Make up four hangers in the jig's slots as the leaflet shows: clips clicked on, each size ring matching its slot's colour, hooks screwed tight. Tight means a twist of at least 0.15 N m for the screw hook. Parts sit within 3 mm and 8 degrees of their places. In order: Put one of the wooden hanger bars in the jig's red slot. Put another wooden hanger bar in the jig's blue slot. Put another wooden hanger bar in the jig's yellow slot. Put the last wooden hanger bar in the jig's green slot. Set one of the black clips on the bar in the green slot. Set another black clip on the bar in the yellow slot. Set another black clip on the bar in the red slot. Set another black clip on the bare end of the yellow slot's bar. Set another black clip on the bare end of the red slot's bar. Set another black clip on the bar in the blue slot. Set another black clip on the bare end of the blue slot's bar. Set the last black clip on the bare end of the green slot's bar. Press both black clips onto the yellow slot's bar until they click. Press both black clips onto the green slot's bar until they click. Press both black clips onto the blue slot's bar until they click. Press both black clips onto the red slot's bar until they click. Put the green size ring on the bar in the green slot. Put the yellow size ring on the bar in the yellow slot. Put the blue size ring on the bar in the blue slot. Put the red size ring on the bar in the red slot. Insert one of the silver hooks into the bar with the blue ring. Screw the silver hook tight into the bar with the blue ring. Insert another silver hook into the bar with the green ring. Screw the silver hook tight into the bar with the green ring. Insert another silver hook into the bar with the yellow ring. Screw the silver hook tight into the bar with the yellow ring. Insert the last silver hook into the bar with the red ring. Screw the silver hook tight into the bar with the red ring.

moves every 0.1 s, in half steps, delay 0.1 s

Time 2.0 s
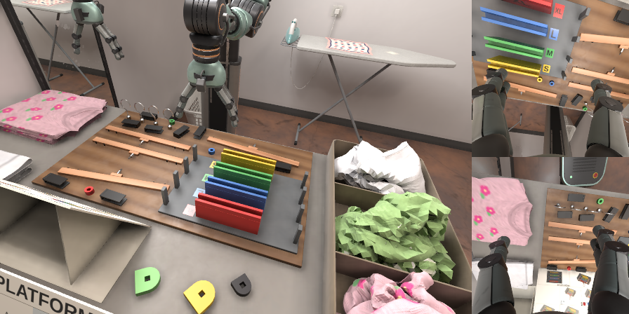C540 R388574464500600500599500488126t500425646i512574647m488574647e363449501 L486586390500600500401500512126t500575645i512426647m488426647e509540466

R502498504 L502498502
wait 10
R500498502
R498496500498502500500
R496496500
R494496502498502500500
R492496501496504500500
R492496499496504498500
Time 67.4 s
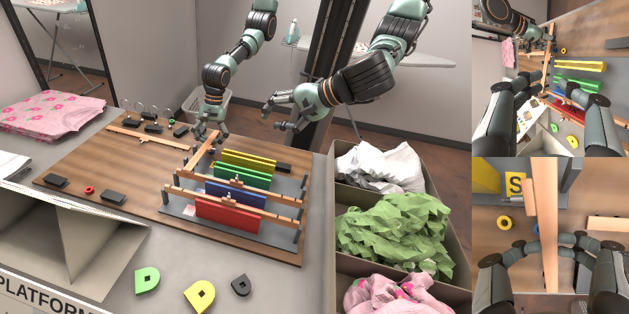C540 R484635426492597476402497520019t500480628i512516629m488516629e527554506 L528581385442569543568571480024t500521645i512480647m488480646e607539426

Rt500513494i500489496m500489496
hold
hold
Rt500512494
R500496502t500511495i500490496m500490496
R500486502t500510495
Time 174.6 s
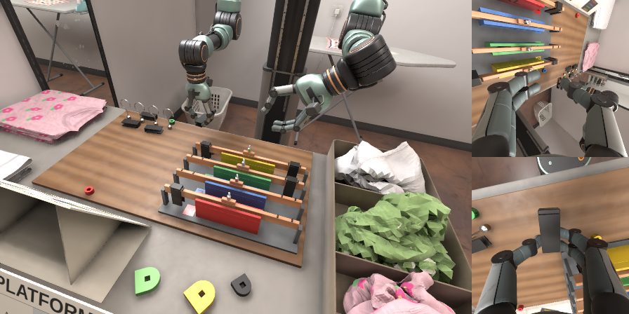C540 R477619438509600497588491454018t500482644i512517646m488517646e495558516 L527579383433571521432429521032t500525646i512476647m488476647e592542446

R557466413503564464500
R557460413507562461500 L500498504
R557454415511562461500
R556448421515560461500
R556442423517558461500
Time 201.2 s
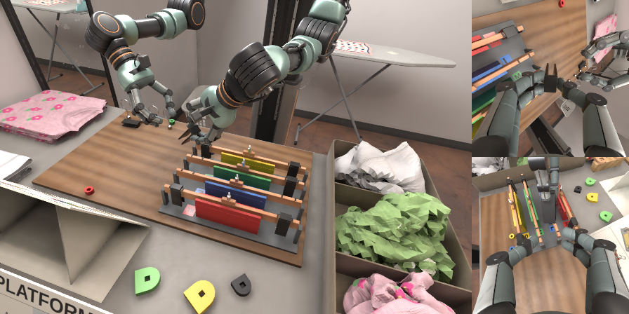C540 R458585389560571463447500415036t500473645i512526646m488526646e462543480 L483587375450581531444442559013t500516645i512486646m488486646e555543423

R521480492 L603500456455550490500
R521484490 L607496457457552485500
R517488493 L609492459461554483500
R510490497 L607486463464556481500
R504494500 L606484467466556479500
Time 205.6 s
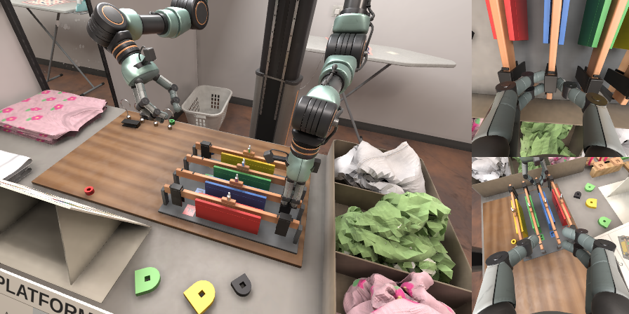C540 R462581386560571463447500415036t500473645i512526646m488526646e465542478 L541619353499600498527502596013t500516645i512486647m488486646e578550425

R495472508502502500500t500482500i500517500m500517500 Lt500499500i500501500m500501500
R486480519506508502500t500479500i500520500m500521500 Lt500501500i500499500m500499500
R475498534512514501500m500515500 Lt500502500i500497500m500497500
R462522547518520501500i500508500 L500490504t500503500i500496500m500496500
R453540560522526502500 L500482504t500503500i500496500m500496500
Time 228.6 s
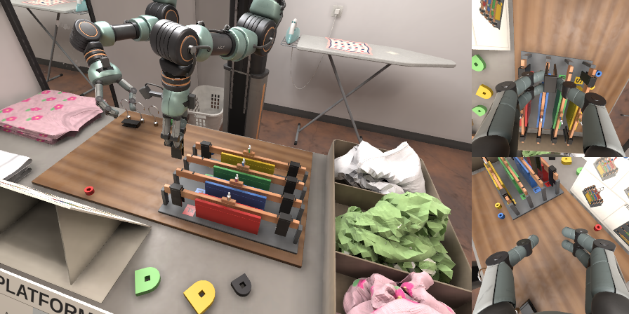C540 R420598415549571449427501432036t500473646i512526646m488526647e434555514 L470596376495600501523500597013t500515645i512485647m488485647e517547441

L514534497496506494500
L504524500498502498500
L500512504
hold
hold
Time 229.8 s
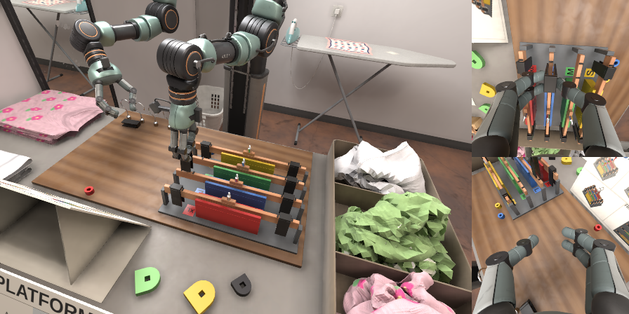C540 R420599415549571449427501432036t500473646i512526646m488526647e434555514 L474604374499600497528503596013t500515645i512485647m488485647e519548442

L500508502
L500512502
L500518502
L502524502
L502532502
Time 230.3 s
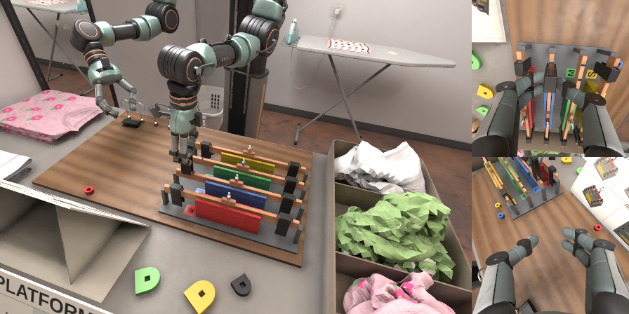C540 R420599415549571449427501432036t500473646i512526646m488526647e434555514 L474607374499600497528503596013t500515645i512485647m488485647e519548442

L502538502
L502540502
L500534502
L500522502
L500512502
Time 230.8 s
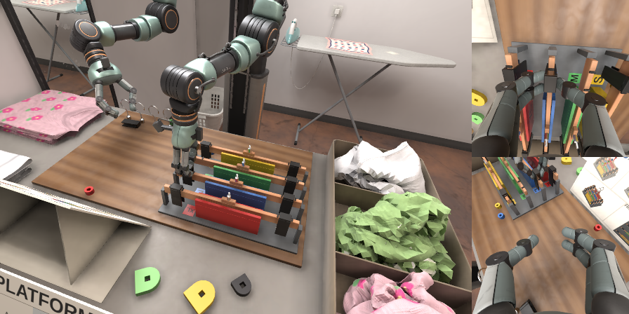C540 R420599415549571449427501432036t500473646i512526646m488526647e434555514 L474617373499600497528503596013t500515645i512485647m488485647e519547441

L502506502
hold
hold
hold
R500502506504502500500t500502499i500499500m500498499 Lt500488495i500510496m500510496
R499508512508504501500t500506499i500496500m500495499 Lt500501500i500501500m500501500
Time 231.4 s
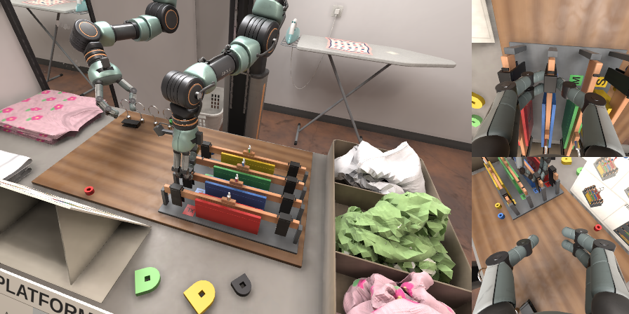C540 R420599415549571449427501432036t500473646i512526646m488526647e434555514 L474619373499600497528503596013t500515645i512485647m488485647e519547440

R497514518510508501500t500502500i500499500m500498500 Lt500501500i500499500m500499500
R496518522514510503500t500505499i500496499m500496499 Lt500502500i500497500m500497500
R494522529520514502500t500498500i500500501m500501500 L500490504t500503500i500496500m500496500
R493528535524516504500 L500482502t500505500i500494500m500495500
R489532541527520506500t500498501i500501501 L500470502t500504500i500496500
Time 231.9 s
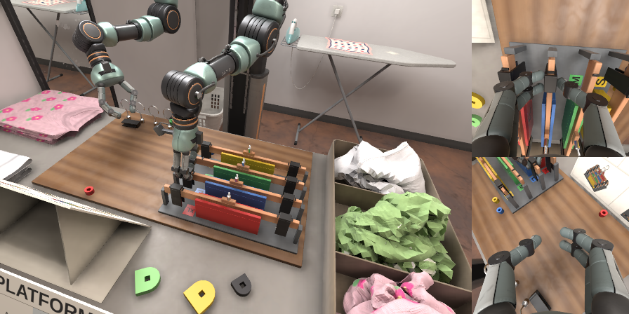C540 R419603420544577454421508439028t500477645i512523646m488522646e435556515 L474619374499600497528503596019t500519646i512482647m488482647e519547441

R488532547529524506500t500499501 L496460504502498502500t500503500
R484532553533528507500 L481460514507490507500t500503500i500497500m500497500
R482530554533528509500 L464466525513480513500
R482530554531530512500 L443474541524468520500
R480526556529532512500 L424478552534458525500
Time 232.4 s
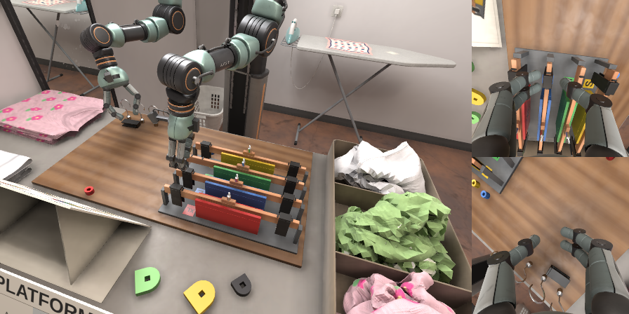C540 R415613433530591469409517462032t500475646i512524647m488523646e439557519 L470610376494600502521500598030t500524646i512477647m488477647e518547441

R481522558529532512500 L415474561540454527500
R480518554525532514500 L415466561544454525500
R482514550523530514500 L417458563550454522500
R484510547521526512500 L422452558552456520500
R487506539517522511500 L434454551549464514500
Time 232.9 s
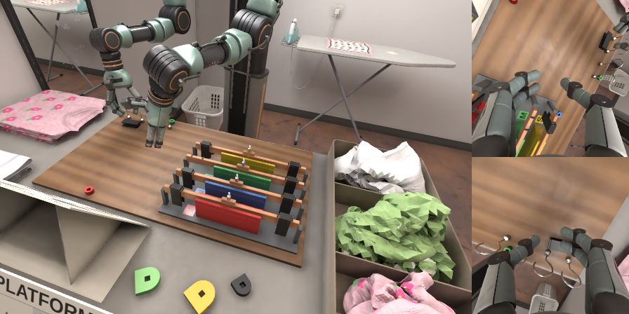C540 R408619448512599487401511495032t500475646i512524647m488523646e444558524 L446602393465589530483462591032t500525646i512476647m488476647e513544440

R489504535513520511500 L445460545543470511500
R490502527511516509500 L459478533535478507500
R494500521509512507500 L472500524527484506500
R497500516506510505500 L487514513514492503500
R497500512504506504500 L498520504504498502500
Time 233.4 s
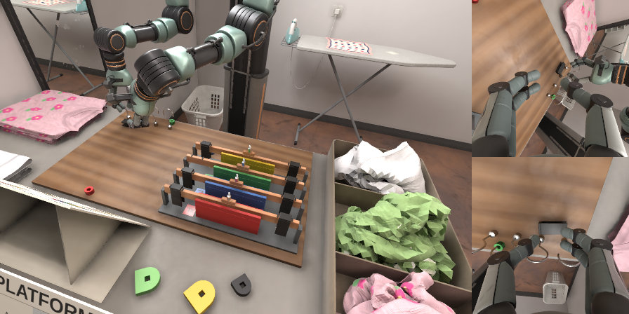C540 R405621457502600498401502513032t500475646i512524647m488523646e446558526 L431594404448570549467431564032t500525646i512476647m488476647e510542438

L502512502
hold
hold
R502510502500502500500 L502498502
R502524500
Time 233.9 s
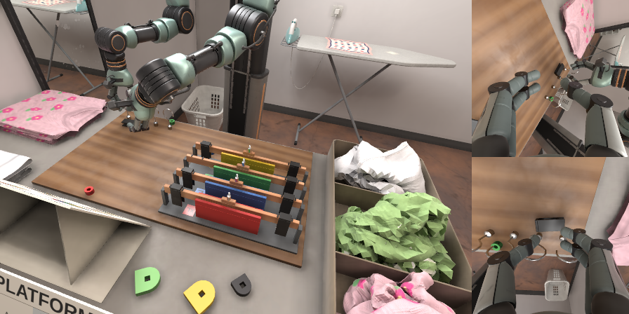C540 R404621458500600500401500516032t500475646i512524647m488523646e446558526 L431597404447569549467429562032t500525646i512476647m488476647e510541437

R502534498
R502540500498502500500
R502536502
R500526504
R500518502
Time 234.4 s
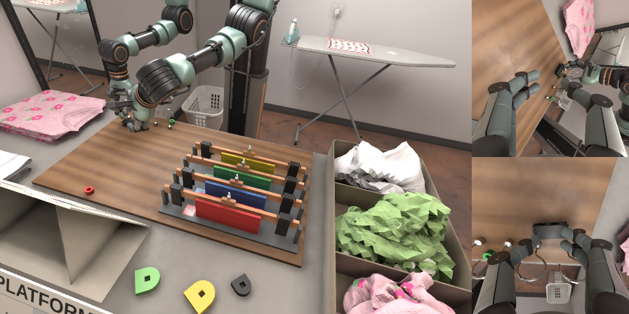C540 R404631458500600500402500518032t500475646i512524647m488523646e445558526 L431597404447569549467429563032t500525646i512476647m488476647e510541437

R502512500
R502506500
hold
hold
hold
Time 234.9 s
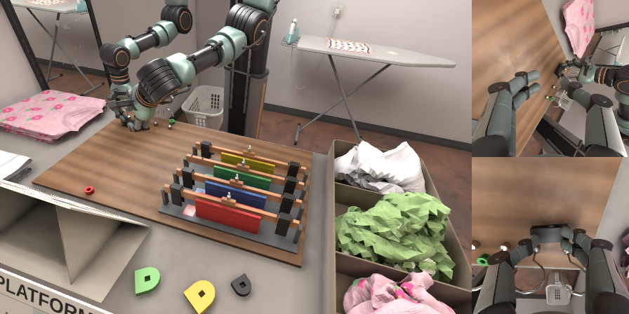C540 R404633458500600499402500518032t500475645i512524647m488523646e445558525 L431597404447569549467429563032t500525646i512476647m488476647e510541437

R497500492
R493498483
R488500475i500501500
R488500473
R488500475
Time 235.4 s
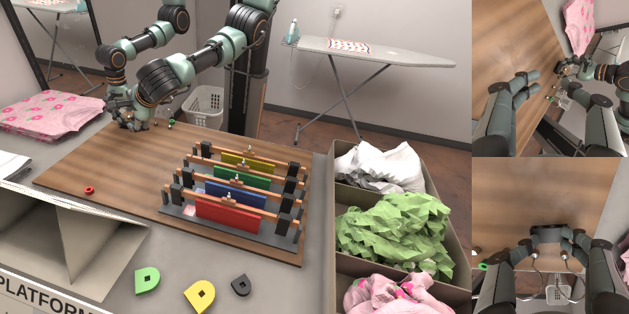C540 R402633454500600500402500518032t500475646i512523647m488523646e443558522 L431597404447569549467429563032t500525646i512476647m488476647e510541437

R490500479
hold
R500500498
hold
hold
R502486502500498500500 L498498496500494500500
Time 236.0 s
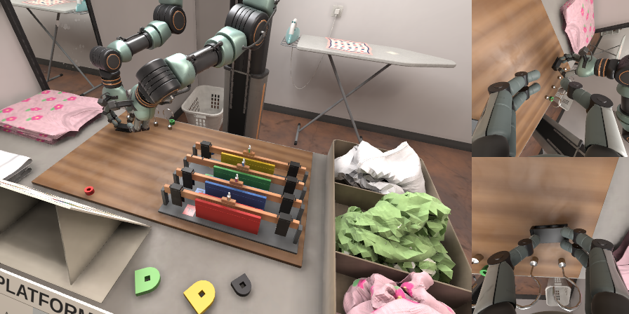C540 R400633450500600499402500518032t500475645i512524646m488523646e440557517 L431597404447569549467429563032t500525646i512476647m488476647e510541437

R500472502500492500500t500495500i500506500m500505500 L493500491500488500500
R498464502500470500500 L491500483500480500500
R498466504500446500500i500504500 L488498477500476500500
R496468504500424500500 L488496477500476500500
R494472502500410502500 L490496479500478500500
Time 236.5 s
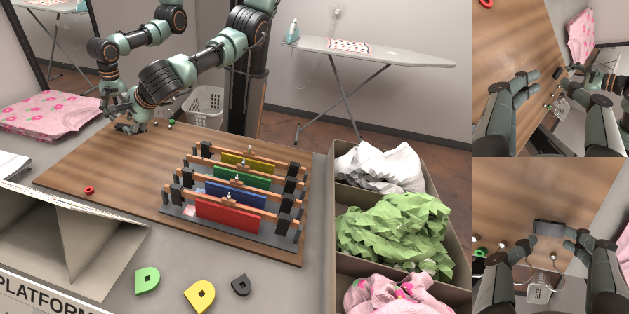C540 R400625450500600500402500480041t500470646i512529647m488528646e440557519 L428597398439569540456429555032t500525646i512476647m488476647e511542438

R494476502500404502500 L493498485500484500500
R496480502500404500500 L497498490500490502500
R496486502502406500500 L500498496500494502500
R496490502502412500500
R496500502500424500500
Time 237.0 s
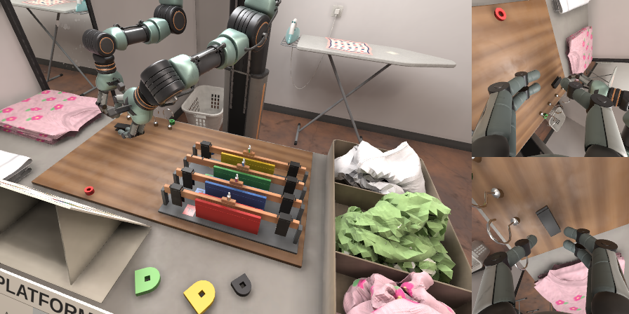C540 R398621451500600500454500411042t500470646i512529647m488528646e440557519 L426597395435568534452429551032t500525646i512476647m488476647e512543438

R498512502500440500500
R500520504500464500500
R500522504500486500500
R500514502
hold
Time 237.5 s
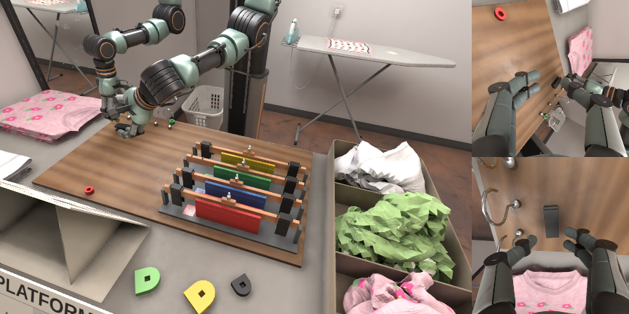C540 R398625451500600500482500402042t500470646i512529647m488528646e439557519 L426597395435568534452429551032t500525646i512476647m488476647e512543438

R502498502
hold
R502500502
R500510500500498500500
R498522498500498498500
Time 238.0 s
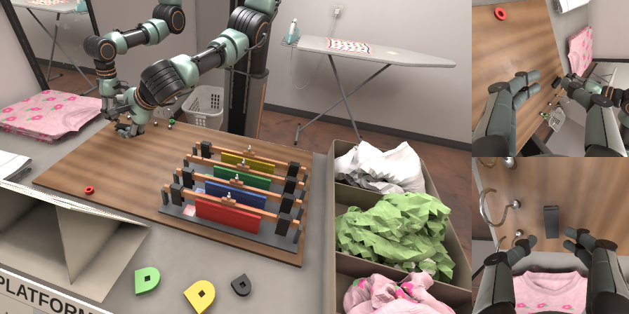C540 R398626451500600500482500402042t500470646i512529647m488528646e439557519 L426597396435568534452429551032t500525646i512476647m488476647e512543438

R498534498
R498540498t500504500i500496500m500497500
R500536500498500500500t500512500i500488500m500489500
R502526502t500512500i500488500m500489500
R502518504t500512500i500488500m500489500
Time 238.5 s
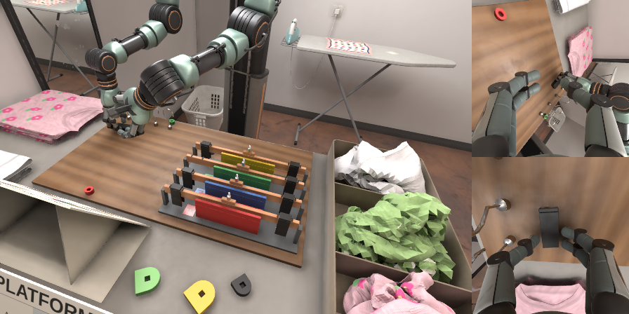C540 R397635450501600500483500401029t500477646i512523647m488523646e436556517 L426597395435568534452429551032t500525646i512476647m488476647e512543438

R502512502t500504498i500497499m500498499
R502510502t500513494i500491496m500492497
Rt500520490i500485493m500485494
Rt500521490i500484493m500484494
Rt500521490i500482493m500483493
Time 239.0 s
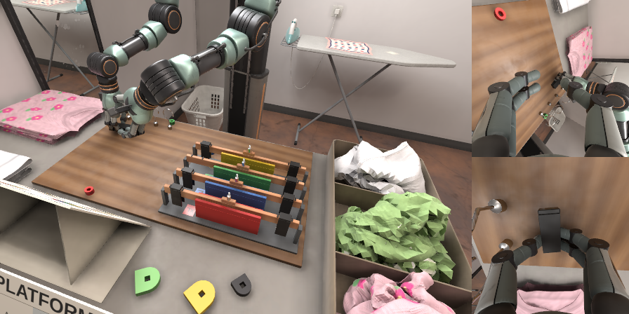C540 R397638450501600500483500401018t500483644i512518646m488518646e436556516 L426597396435568534452429551032t500525646i512476647m488476647e512543438

Rm500483494
Rt500521491
R502496502
R500486502 L502496504498500498500
R500472502
R502458500500500498500
R507450493498502496500
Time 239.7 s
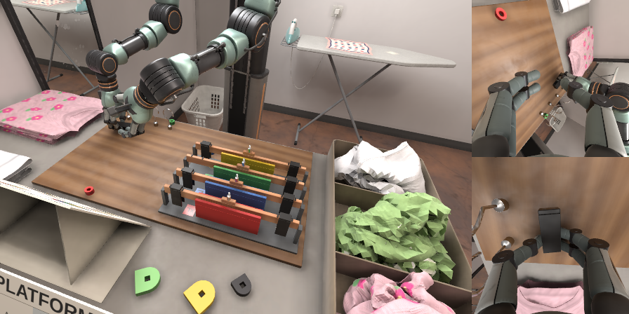C540 R397635450501600500483500401018t500483644i512518646m488518646e436556517 L426597396436569533451430552032t500525646i512476647m488476647e512543439

R514458475491508491500
R522470454487516483500
R531480433482524473500
R539482417475530464500
R541474406473534460500
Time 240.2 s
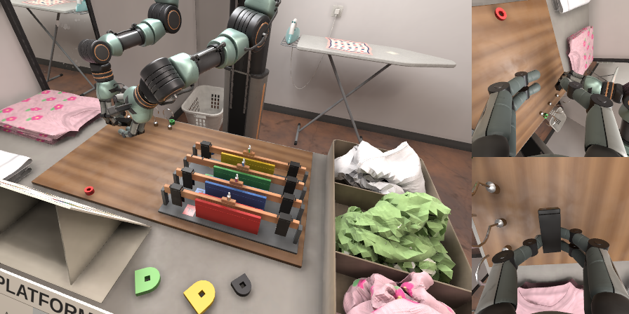C540 R403626438517598486468492405018t500483644i512518646m488518646e434555512 L426597396436569533451430552032t500525646i512476647m488476647e511543439

R539466407475536458500
R533458409478536456500
R527454418480536455500
R520456430485532461500
R514462447487526469500
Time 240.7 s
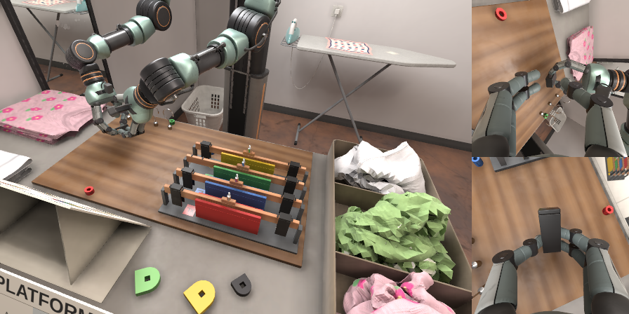C540 R413615413543580458436494423017t500484644i512518646m488518646e427550503 L426597396436569533451430552032t500525646i512476647m488476647e512543439

R507470463490518479500
R505480482495510486500
R503488492497504492500
hold
hold
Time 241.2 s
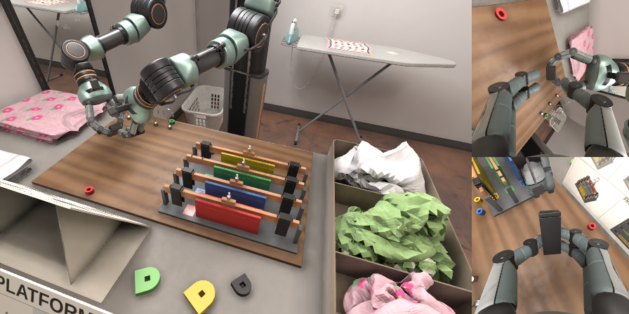C540 R414610405549571449427501431017t500484644i512518646m488518646e426549501 L426597396436569533451430552032t500525646i512476647m488476647e512543439

hold
L493506507502496498500
L481514514502494498500
Rt500519491m500483493 L475520516502494498500
L475524516t500495500i500505500m500505500
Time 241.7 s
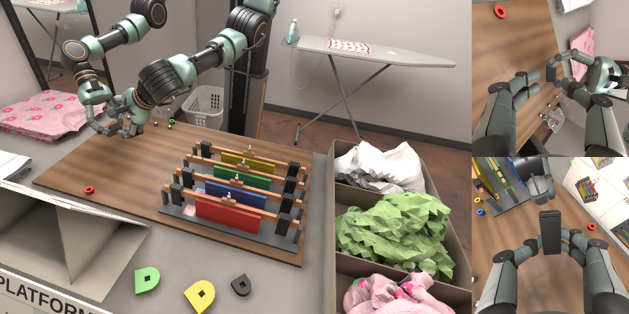C540 R414610405549571449427500431016t500484644i512517646m488517646e425549501 L424599397436569533449430550032t500525646i512476647m488476647e510543440

L481520514i500506500m500506500
L489512509t500495500i500506500m500506500
L496504504t500495500i500506500m500506500
L500500504t500495500i500506500m500506500
Lt500495500i500506500m500506500
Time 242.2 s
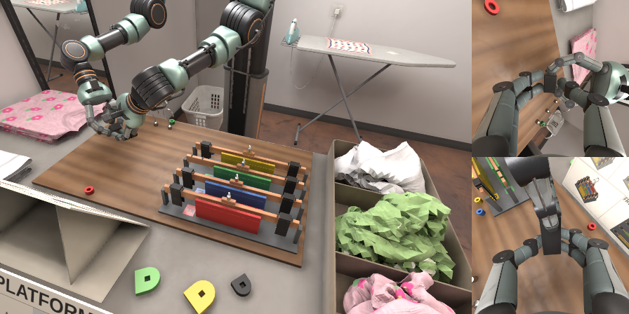C540 R414610405549571449427501431016t500484644i512517645m488517645e425549501 L419604399436570532448430549019t500519646i512482647m488483647e507540439

Lt500496498i500504498m500504498
Lt500487494i500511495m500511495
Lt500478489i500517492m500517492
Lt500476488i500519491m500519491
Li500519492m500519492
Rt500510496i500491497m500491497
Rt500501500i500499500m500499500
Rt500499500i500501500m500501500
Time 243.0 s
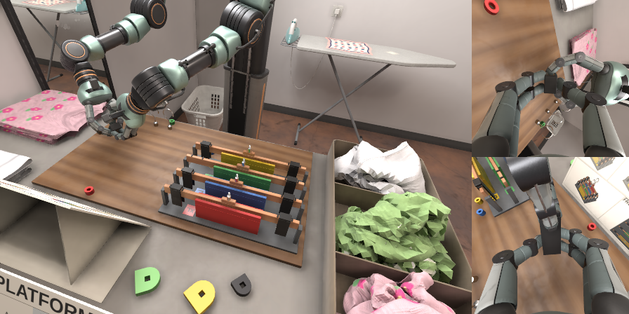C540 R414610405549571449427500431018t500483644i512517645m488517645e425549501 L419604399436570532448430549013t500516645i512486646m488485646e507540439

Rt500498500i500503500m500503500
Rt500497500i500504500m500504500
Rt500494500i500506500m500506500
Rt500492501i500507501m500507501
hold
Ri500502501m500502501
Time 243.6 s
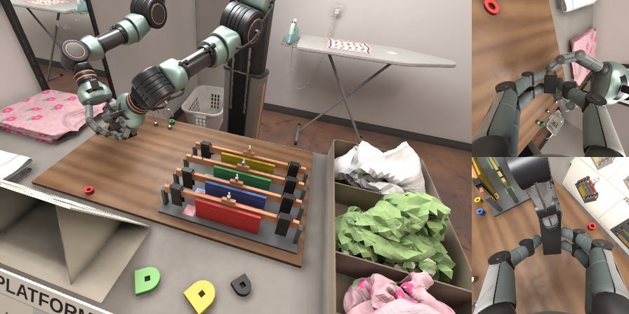C540 R414610405549571449427501431033t500475645i512525646m488525646e425549501 L419604399436570532448430549013t500516645i512486646m488486646e507540439

Rt500499500
R498494504
R496490506
R493484513 L510498499494504500500
R487478517 L523496492486512501500
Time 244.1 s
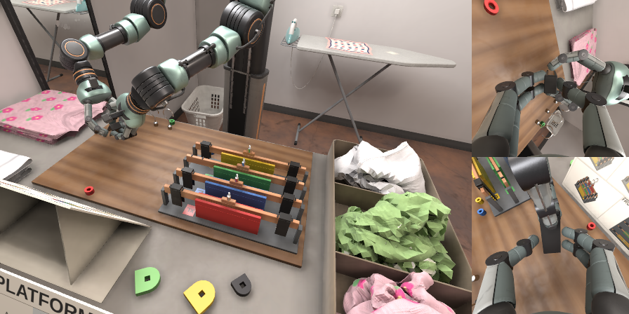C540 R413608406549571449427501431036t500473645i512526647m488526647e425549503 L420604399436570532449430550013t500516645i512486646m488486646e507541440

R485474517 L543494484476522500500
R489470515 L564490477464534501500
R498472506 L586486473456544498500
R508476497 L600482472451550494500
R513478489 L610478475449554492500
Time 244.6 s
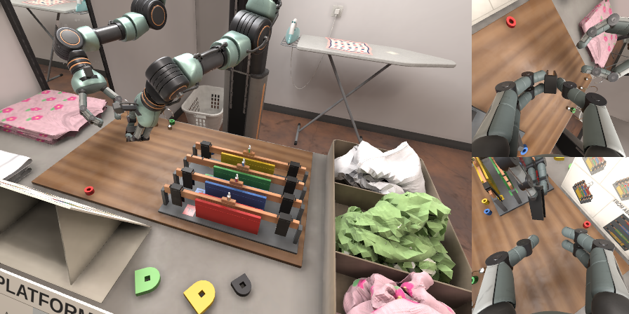C540 R411602409549571449427500431036t500473645i512526647m488526647e424550506 L436602393445579526467451581013t500516645i512486646m488486646e513545442

R517482485 L615474481451554488500
R517486487 L611472487455552486500
R511490493 L608470493461550483500
R506492498 L598478500466546483500
R504496500 L585492503472538482500
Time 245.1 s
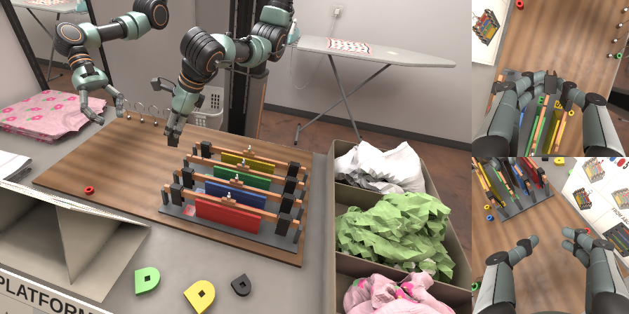C540 R414599405549571449427501431036t500473645i512526647m488526647e426550503 L467595389466593511510492599013t500516645i512486646m488486646e527553449

L560510503481528486500
L539528505489518491500
L520534504496510494500
L510530503
L502518500
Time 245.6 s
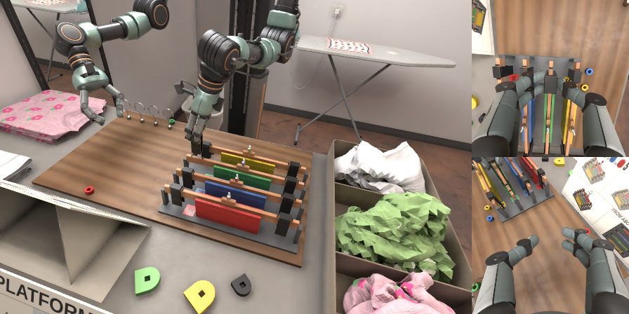C540 R414599405549571449427501431036t500473645i512526647m488526647e427550503 L479601389476597505529503596013t500516645i512486646m488486646e535556454

R500498502
L500498502
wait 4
L500498502
L498498502
hold
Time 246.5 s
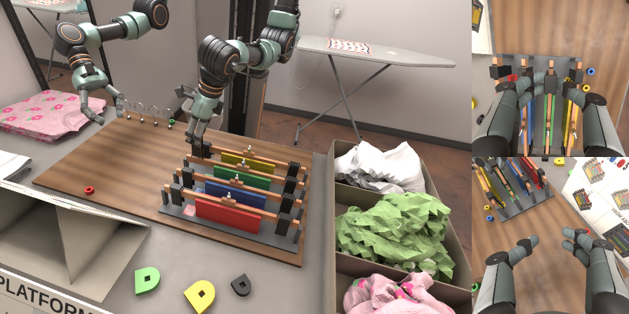C540 R414599405549571449427500431036t500473645i512526647m488526647e427550503 L479603389476597505529503596013t500516645i512486646m488486646e535556454

L500498502498500500500
hold
hold
L502502502500498500500
L502508504500496500500
